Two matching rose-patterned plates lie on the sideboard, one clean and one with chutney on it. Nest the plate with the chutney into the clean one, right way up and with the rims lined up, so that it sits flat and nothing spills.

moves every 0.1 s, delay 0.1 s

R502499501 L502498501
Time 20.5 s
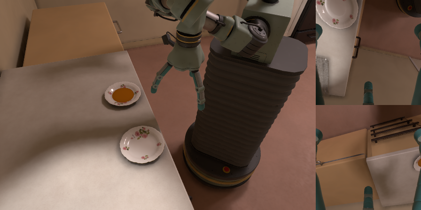C546 R518588526500600500454500411142t500418647i571541647m429541647e569553568 L518605370500600500546500589142t500582647i571459647m429459647e505566435

Lt500502499i502499499m498499499
Lt500510495i509495495m491495495
Lt500519488i517490489m483490489
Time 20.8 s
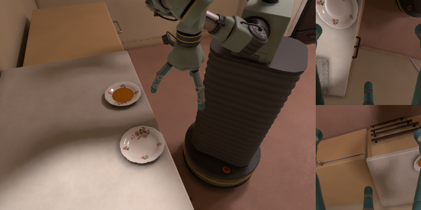C546 R518588526500600500454500411142t500418647i571541647m429541647e569553568 L518605370500600500546500589142t500583646i572458646m428458646e505565435

L502499500t500522483i521488484m479488484
Lt500518485i516491486m484491486
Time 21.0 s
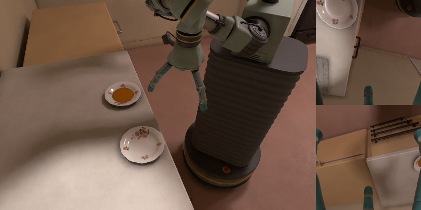C546 R518588527500600500454500411142t500418647i571541647m429541647e569553568 L518605370500600500546500589142t500596638i583452640m417452640e505565435

Lt500509491
Lt500503497
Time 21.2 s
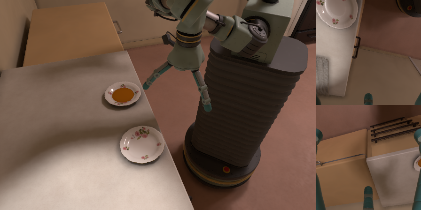C546 R518588527500600500454500411142t500418647i571541647m429541647e569553568 L518605370500600500546500589142t500608628i593446631m407447631e505565435

R502499500
Lt500499501i501500500m499500500
L498501504t500495504i495503503m505503503
L493505510i495503503m505503503
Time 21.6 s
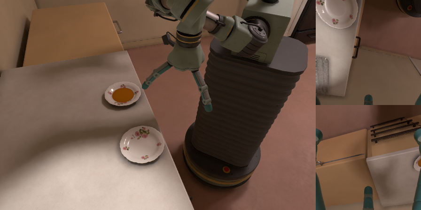C546 R518588526500600500454500411142t500418647i571541647m429541647e569553568 L518605370500600500546500589142t500608628i594446630m406446630e505566435

L483512521t500495504i495502503m505502503
L473520532i498501502m502501502
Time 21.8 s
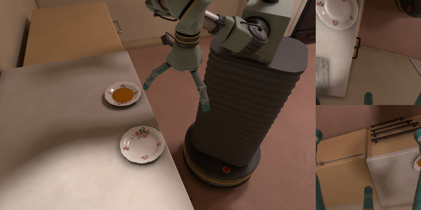C546 R518588526500600500454500411142t500418647i571541647m429541647e569553568 L516606371500600500546500589142t500604631i588449634m412449634e505566436

L464526541t500493505i491505507m510505507
L460530546t500499501i497502502m503502502
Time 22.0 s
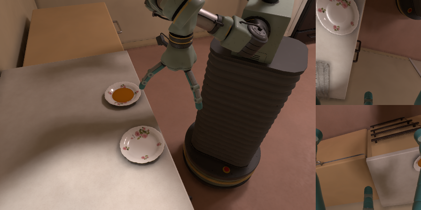C546 R518588526500600500454500411142t500418647i571541647m429541647e569553568 L512609376501600500547500589142t500602632i587450635m413450635e504568441

L458532548t500493505i492505505m508505505
L458532548t500502499i504497496m495497496
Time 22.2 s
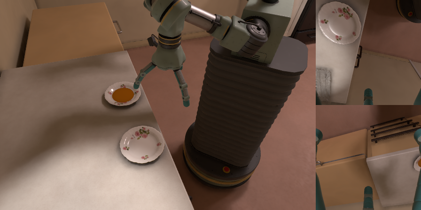C546 R518588527500600500454500411142t500418647i571541647m429541647e569553568 L506614383501600500547500589142t500600634i583452638m417452638e503571448

L458532548t500502499i505497496
L458532548
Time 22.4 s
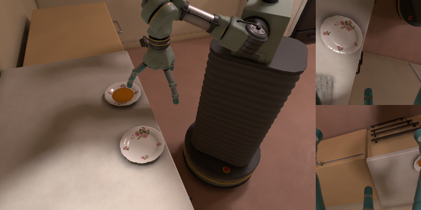C546 R518588527500600500454500411142t500418647i571541647m429541647e569553568 L499619390501600500546500589142t500599635i583452637m416452637e503575456

L458532549
L457532549
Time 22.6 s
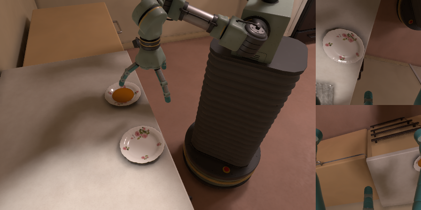C546 R518588526500600500454500411142t500418647i571541647m429541647e569553568 L493624397501600500546500589142t500601634i587450635m413450634e504578463

L457533549
L457533549e508524533
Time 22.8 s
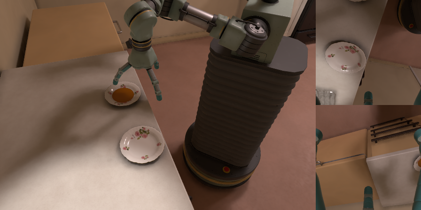C546 R518588526500600500454500411142t500418647i571541647m429541647e569553568 L486629405501600500546500589142t500601634i587450634m413449634e505581469

L458533549
L459533548
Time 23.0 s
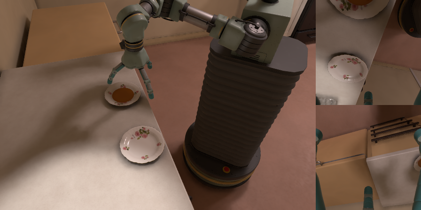C546 R518588527500600500454500411142t500418647i571541647m429541647e569553568 L479635412501600500546500589142t500601634i587450634m413449634e506584475

L460536546
L462539544
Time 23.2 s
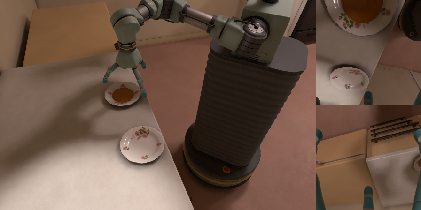C546 R518588526500600500454500411142t500418647i571541647m429541647e569553568 L473640419501600500546500589142t500601634i587450634m413449634e508587479

L469540536
L480537525
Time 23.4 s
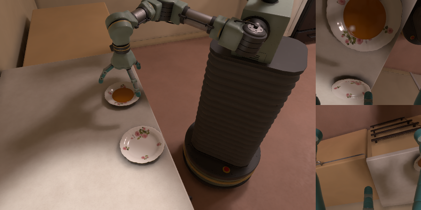C546 R518588526500600500454500411142t500418647i571541647m429541647e569553568 L467646426501600500547500589142t500601634i587450634m413449634e508591482

L490527514
L496516506
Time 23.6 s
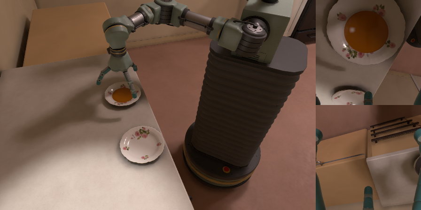C546 R518588527500600500454500411142t500418647i571541647m429541647e569553568 L463652430501600500546500589142t500601634i587450634m413449634e509595483

hold
hold
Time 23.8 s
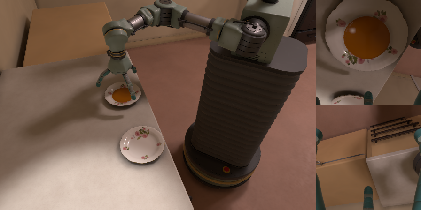C546 R518588526500600500454500411142t500418647i571541647m429541647e569553568 L463655431501600500546500589142t500601634i587450634m413449634e509597484

hold
hold
hold
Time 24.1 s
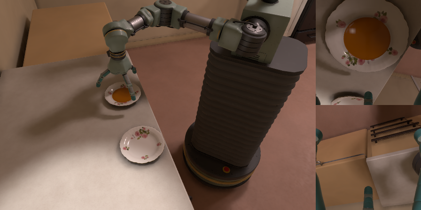C546 R518588526500600500454500411142t500418647i571541647m429541647e569553568 L463655431500600500547500588142t500601634i587450634m413449634e509597484

L502498500
L503497500
L503496500
hold
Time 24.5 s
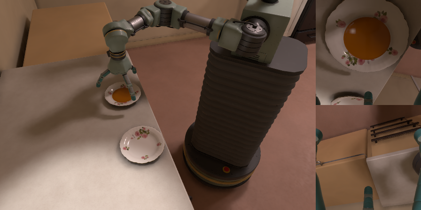C546 R518588526500600500454500411142t500418647i571541647m429541647e569553568 L463655431500600500546500589142t500601634i587450634m413449634e509597484

hold
L502498501
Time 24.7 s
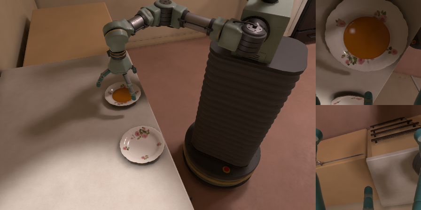C546 R518588526500600500454500411142t500418647i571541647m429541647e569553568 L463655431500600500547500589142t500601634i587450634m413449634e509597484

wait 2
L501503500t500494504i495503504m504503504
L501510500
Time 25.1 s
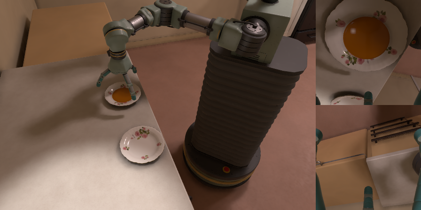C546 R518588526500600500454500411142t500418647i571541647m429541647e569553568 L463655431500600500547500589142t500601634i587450634m413449634e509597484

L500520500t500495504i496503504
L500527500t500499500i498501501m504502502
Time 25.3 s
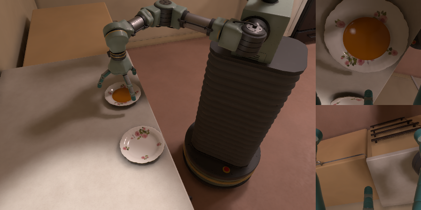C546 R518588526500600500454500411142t500418647i571541647m429541647e569553568 L463656431500600500546500589142t500596637i583452637m416452637e509598484

L500527500t500496502i494504504m508504505
L500523500t500499500i498501501m503502502
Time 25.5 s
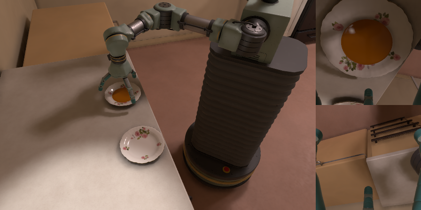C546 R518588526500600500454500411142t500418647i571541647m429541647e569553568 L463661431500600500547500589142t500595638i582453638m418453638e509600484

L501514500t500496503i494503504m507504504
Lt500493504i490506505m511506505
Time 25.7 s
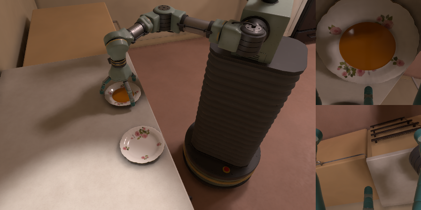C546 R518588526500600500454500411142t500418647i571541647m429541647e569553568 L462664431501600500547500588142t500593639i580454640m421455641e509603484

Lt500501500i503498499m497498498
Lt500500501i504497498m495497498
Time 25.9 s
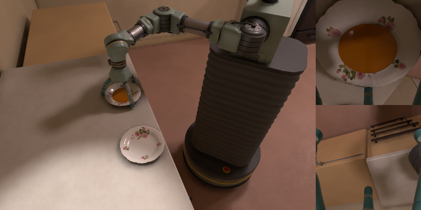C546 R518588526500600500454500411142t500418647i571541647m429541647e569553568 L462666431500600500547500588142t500589641i576456642m426457643e508604484

Lt500493505
Lt500489506m498498499
